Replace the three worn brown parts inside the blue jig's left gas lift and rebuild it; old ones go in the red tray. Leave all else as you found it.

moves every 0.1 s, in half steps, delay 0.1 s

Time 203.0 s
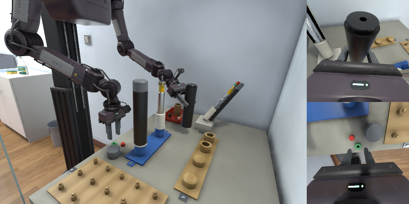C520 R462594396500600500447500415038e380499404 L551564425556551435424499435053e456501514

L491388496497502498500
L487392494497504498500
L486390493497504498500
L480392494498504499500
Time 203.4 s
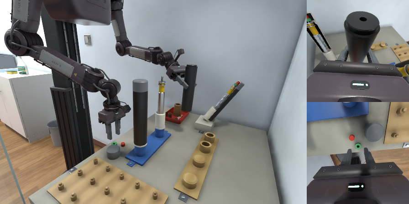C520 R462594396500600500447500415038e381499404 L549541424554551434423500436053e453501521

L476392493498506499500
L474390492497506498500
L475392491498506496500
L473394489498508496500
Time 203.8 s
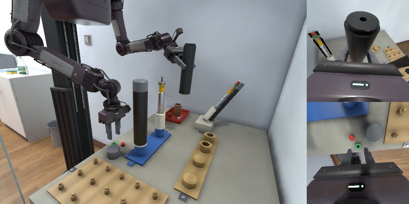C520 R462594396500600500447500415038e381499404 L543516422551551431420500440053e453501523

L465396488497508498500
L451404484498510499500
L431424478498516499500
L414446474497520498500
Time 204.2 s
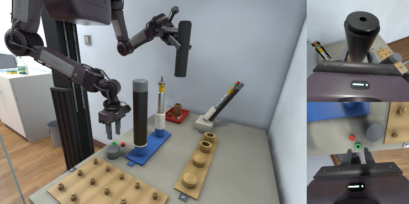C520 R462594396500600500447500415038e381499404 L534496419546551428416500446053e455501520

L411470472498520499500
L419490474498518499500
L446516483497512501500
L471536493497506501500
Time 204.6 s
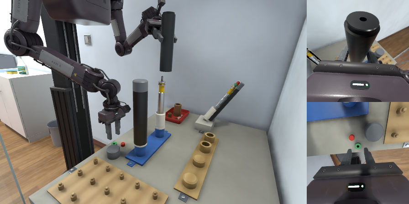C520 R461594396500600500447500415038e381499404 L517493413536551422409500459053e453502518

L487534498
L493522503
L498508503
hold
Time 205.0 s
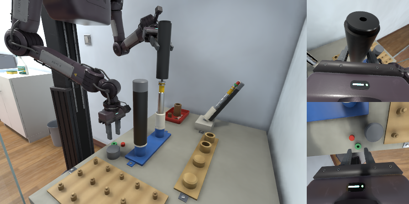C520 R462594396500600500447500415038e381499404 L515500412535550421408500460053e448502522

L496494502
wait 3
L496494502
L494492501
hold
L496494502
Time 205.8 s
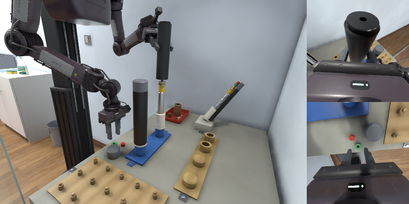C520 R462594396500600500447500415038e381499404 L515500412535550421408500460053e448502522

hold
hold
L497506501
L498520499
L497542501498500499500
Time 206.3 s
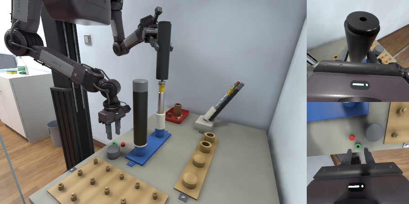C520 R462594396500600500447500415038e381499404 L514500412535550421408500460053e448502523

L496560502
L496576502
L496580502
L495582504
